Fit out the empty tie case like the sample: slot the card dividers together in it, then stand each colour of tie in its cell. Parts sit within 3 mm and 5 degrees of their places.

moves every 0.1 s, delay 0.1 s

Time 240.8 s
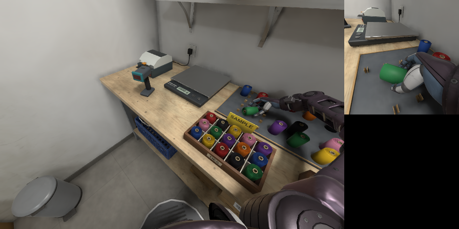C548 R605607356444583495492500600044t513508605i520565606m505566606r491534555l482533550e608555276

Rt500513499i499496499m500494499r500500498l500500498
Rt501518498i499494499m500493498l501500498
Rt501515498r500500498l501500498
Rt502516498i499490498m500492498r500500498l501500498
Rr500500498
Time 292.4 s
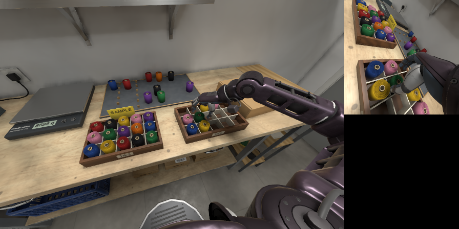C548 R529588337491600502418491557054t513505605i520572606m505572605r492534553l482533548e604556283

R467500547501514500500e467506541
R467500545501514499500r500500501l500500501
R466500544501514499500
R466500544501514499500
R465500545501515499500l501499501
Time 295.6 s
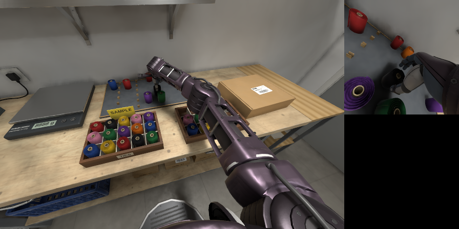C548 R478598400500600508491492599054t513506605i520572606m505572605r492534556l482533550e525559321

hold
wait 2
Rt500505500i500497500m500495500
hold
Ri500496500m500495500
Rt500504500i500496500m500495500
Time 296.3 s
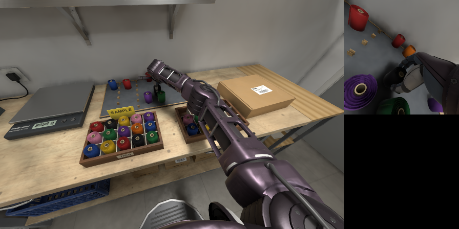C548 R477600400500600508491492599048t513509605i520570606m505569606r492534556l482533550e525560321

Rt500504500i500496500m500495500
Rt500499500i500495500m500499500
Ri500495500
Rt500504499i500499499m500497499
Rt500512498i499498499m500494498r500500498l500500499
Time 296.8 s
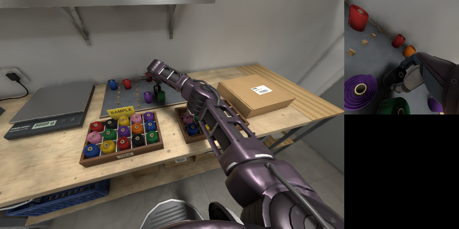C548 R477600400500600508491492599043t513509605i520565606m505566606r492534556l482533550e525560321

Rt501517498i499495499m500493498l500500498
Rt501516498i499493499m500492498r500500497l501500498
Rt501516498i500492499m500491498l501500498
Rr500500498l501500498
Rr500500498l500500498
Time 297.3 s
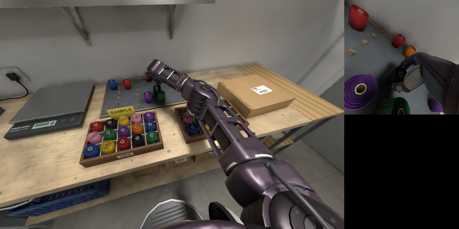C548 R477600400500600508491492599040t513512604i520565605m505564605r492534553l483533547e525560321

R499493499r500500498l500500498
R499483499
R500470499r500500498l500500498
R500460498
R508460495500497500500
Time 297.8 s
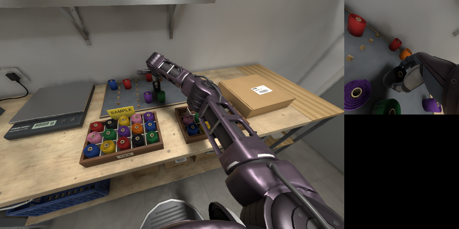C548 R478591400500600508491492599040t513512604i521565605m505564605r492533550l482533544e525557321

R523468489500491500500r500501498l500501499
R538480483500486500500e560499503
R547490479500482500500e570503497
R549498476500481500500
R549500473500481500500r499501499l500501500
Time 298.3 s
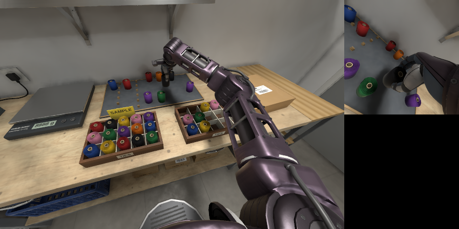C548 R494579392498600509470491595040t513512604i521565605m505564605r492534548l482534543e547553322

R547500472499482500500
R547500470499482500500
R546500468499482500500
R545500467499483500500
R544500465499484500500
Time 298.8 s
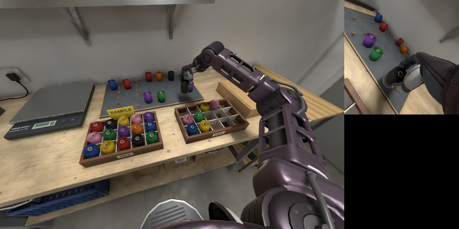C548 R517579379495600508443491582040t513512604i521565605m505564605r491535547l482535543e578557311

R542500463499485500500
R540500462500485500500
R539500461500485500500
R538499459499486500500
R538499459499487500500
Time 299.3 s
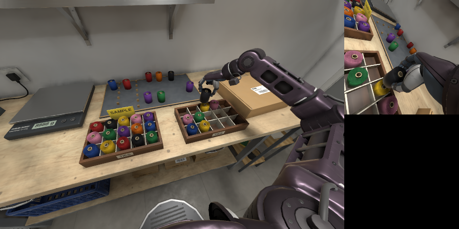C548 R542579357493600506421491560040t513512604i521565605m505564605r491535547l482535543e598557292

R537500459499487500500
R536501460499487500500
R532502465499488500500
R524504474499491500500
R514506484499494500500
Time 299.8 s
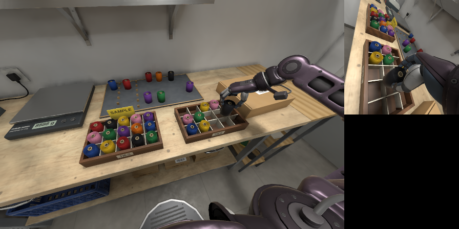C548 R560580337492600505409491541040t513512604i521565605m505564605r491535547l482535543e610550270

R506507493
R501507499
R499506500
hold
hold
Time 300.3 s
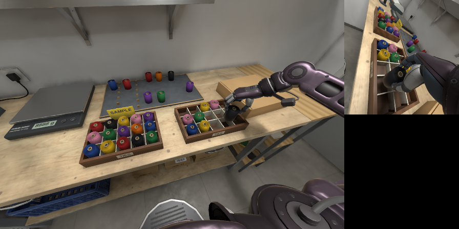C548 R563583334492600503408491537040t513512604i521565605m505564605r491535547l482535543e612549265

hold
hold
hold
R498500501
hold
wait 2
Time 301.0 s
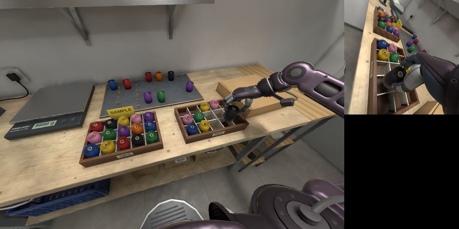C548 R563583335492600503408491538040t513512604i521565605m505564605r491535547l482535543e611549265

R499507501499500500500
R499515503498501501500t502516497i498492499r500501500
R499523502
R499526501499500500500
R499524499
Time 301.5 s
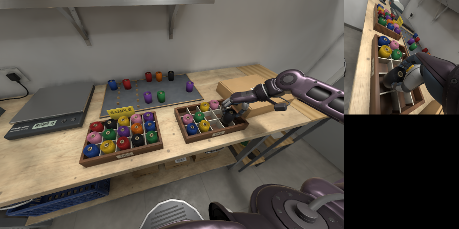C548 R563591335491600501408491539040t514512604i520565605m505564605r491536547l482535543e611549266

R499519499
R499514499
R499509500
R499505500
R499503500
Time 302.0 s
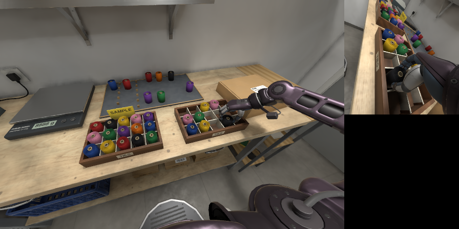C548 R563600335491600501408491538040t514512604i520565605m505564605r491536547l482535543e611550267

hold
Rt500516498
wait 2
R499501500500499500500t500508499i500496500m500496499
Rt500500499i500500501m500499500
R499499500t500498500i500502500m500502500
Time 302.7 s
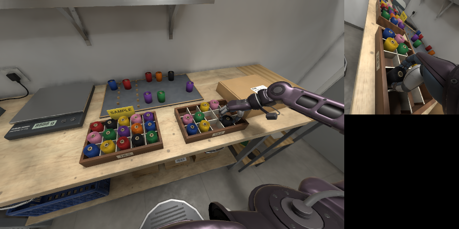C548 R563600336491600501408491538040t514512605i520565605m505564605r491536547l482535543e611550267

R499497500t500496500i500504500m500504500
R499489499t500494500i500506499m500508500r500500501l500500501
R498479501500501500500t499496500r500499504l500499503
R493472511500505500500t499498500m500504500r500499503l500499502
R487472524500509500500r500499505l501499504
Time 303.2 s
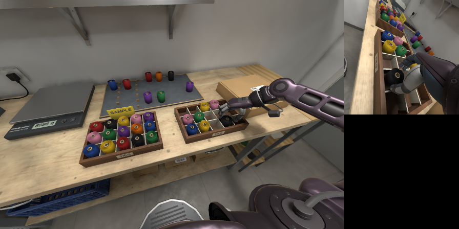C548 R563596336491600501408491538053t514506604i520572605m505571605r491535549l482534544e611550267

R482482537501514500500r500499504
R478493545501517500500r500499504l500499503
R476498548501518499500r500500502e482512539
R475499549501518499500r500500501l500500501e478508539
R475499549501518500500l501500501
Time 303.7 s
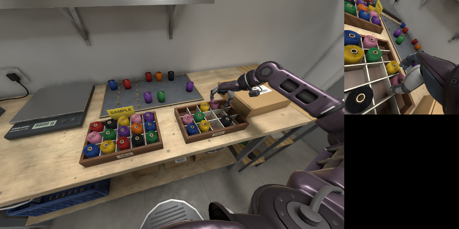C548 R554588355492600503421492560054t513506604i520573605m505572605r492534555l482533549e605556283

R475500548501519500500
R476500548501519499500
R476501548501518499500
R475501549501518499500
R475500549501519499500
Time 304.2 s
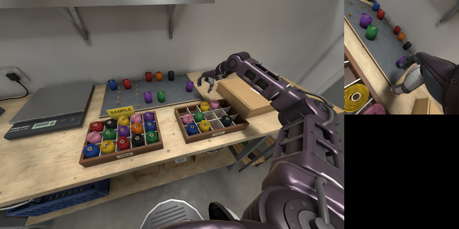C548 R541587382494600506445492583054t513506604i520573605m505573605r492534555l482533550e588559303

R476500548502518499500
R477501546502517499500
R482503536501514499500
R487506525501510499500
R494507512501505499500
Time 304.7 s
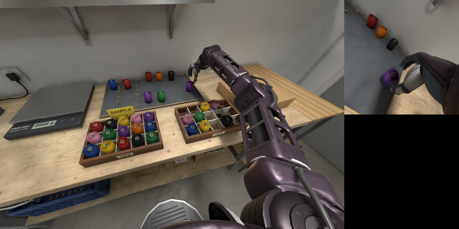C548 R530588407497600507473492596054t513506604i520573605m505573605r492534555l482533550e561557319

R499507503501502499500
R500506499
R500504499
hold
hold
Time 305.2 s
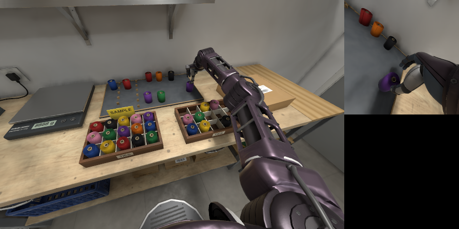C548 R528592410498600508478492597054t513506604i520573605m505573605r492534555l482533550e555557320

hold
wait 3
R500499497
hold
hold
hold
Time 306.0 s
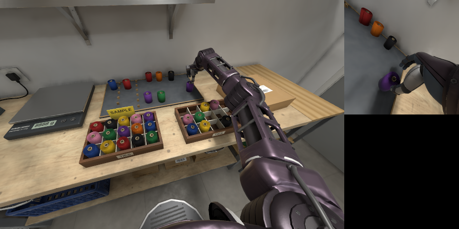C548 R529592410498600508478491597054t513506604i520573605m505573605r492534555l482533550e556557320

R499507498e503501498
R500515497
R501518497
R500516498
R499509499
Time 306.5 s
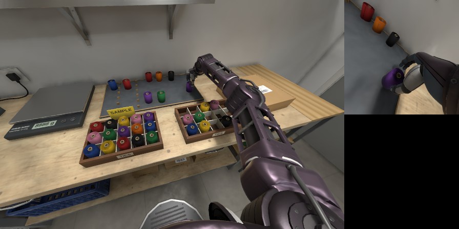C548 R529598409498600508478492597054t513506604i520573605m505573605r492534555l482533550e557560320

hold
hold
R500499498
hold
Rt499506500i500494500m500495500
hold
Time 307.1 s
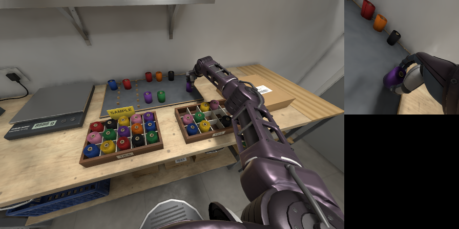C548 R529600409498600508478491597054t513506604i520573605m505573605r492534555l482533550e557561320

Rt500505500i500494500m500495500
Rt500504500i500495500m500495500
Rt500500501i500500501m500495500
Rm500499500
Rt501507499i500497499m500498499
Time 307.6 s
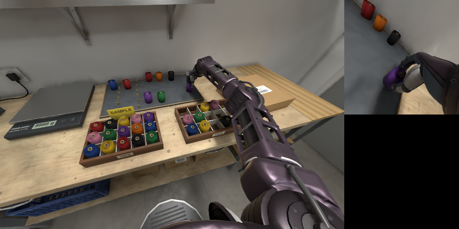C548 R529600409498600508478491597043t512510605i520566605m505566606r492534555l482533550e557561320

Rt501514498i499494499m500496499r500500498l500500498
Rt501516497i499492499m500493498
Rr500500497l501500498
Rt501515497i499491499m500491498l501500498
Rr500500498
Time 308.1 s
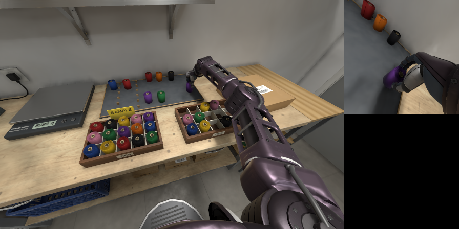C548 R529600409498600508478492597040t513513604i520566605m505566605r492534553l483533548e557561320

R499497499r500500498l500500498
R499489499
R499478498t500516498r500500498l500500498
R499467498
R500460496500499499500r500500498l500501499
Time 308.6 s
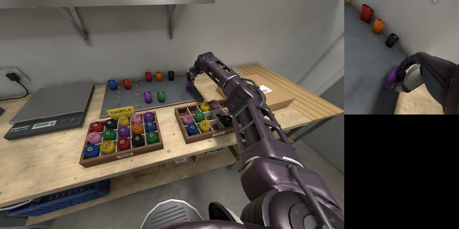C548 R529594409498600508478491597040t513512604i520565605m505565605r492534550l482533545e557559320

R503462485500495499500
R507470471501490500500
R511483459501486500500e549499482
R513493452500483500500m500493498r500501499l500501499
R512499449499482500500
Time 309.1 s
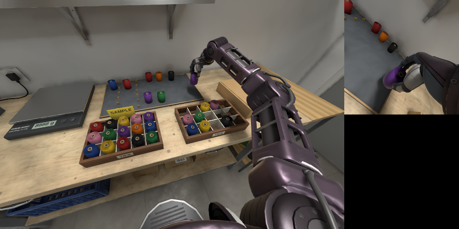C548 R532579396498600509463490592040t512512605i520565605m505565605r492534549l482534544e570554315

R512500448499481500500
R512500448499481500500
R512500448499481500500i500492499r499501499
R512500449499481501500
R512500449499482501500
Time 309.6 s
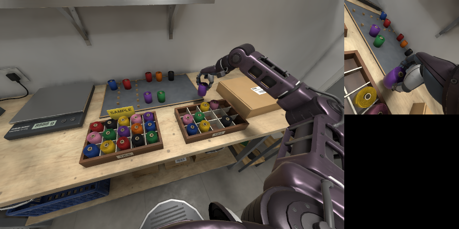C548 R539579369495600508434491574040t512512605i520565605m505565605r491535547l482535543e592556299

R512500450499482500500
R512501452499483500500
R509503462499486500500
R506505473499490500500
R502507486499494500500
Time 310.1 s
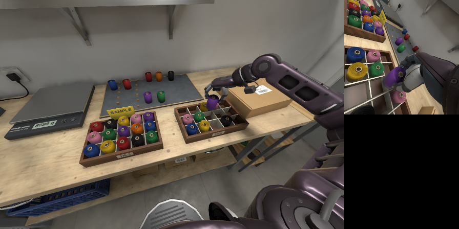C548 R545580347493600506415491553040t512512605i521565605m505565605r491535547l482535543e605554282

R500508495
R499506499
R499504500
hold
hold
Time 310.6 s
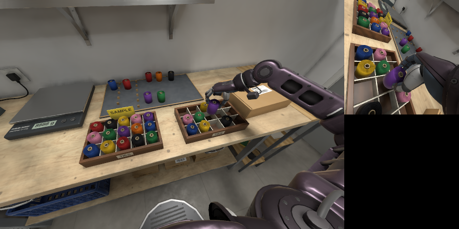C548 R546583344493600505414491550040t512512605i521565605m505565605r491535547l482535543e607554279

hold
Rt502516497r500501500
hold
R498500500
hold
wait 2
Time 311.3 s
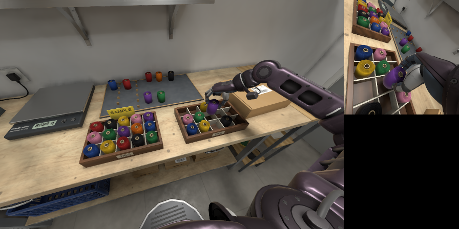C548 R546583344493600505414491550040t513512604i521565605m505565605r491536547l482535543e607554279

R500507500499500501500
R501515501498500502500
R501522501
R499526500499500500500
R499525499
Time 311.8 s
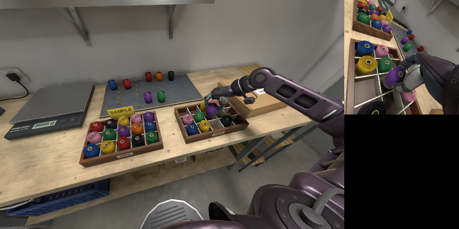C548 R546591345491600503414491550040t513512604i521565605m505565605r491536547l482535543e607555279

R499519500
R499514500
R499509499
R499505499
R499503499
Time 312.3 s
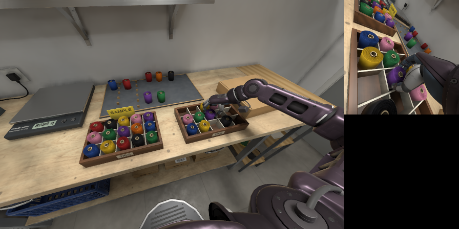C548 R546599345491600502414491550040t513512604i521565605m505565605r491536547l482535543e607556279

hold
hold
R499500500
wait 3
R499500499500499500500t500508499i499496499m500496499
Rt500499500i500499500m500499500
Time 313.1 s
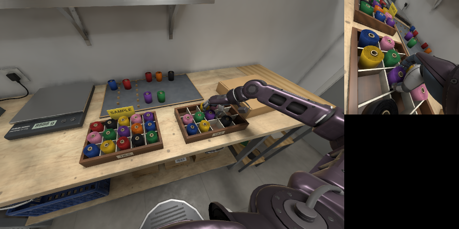C548 R546600345491600502414491550040t513512604i521565605m505565605r491536547l482535543e607557279

R499499500t500498500i500502500m500502500
R499497500t500496500i500504500m500504500
R499490499t500495500i500507500m500507500r500500501l500500501
R499482499500501500500t500496500r500499504l500499503
R499472499t500498500i500503500m500503500r500499503
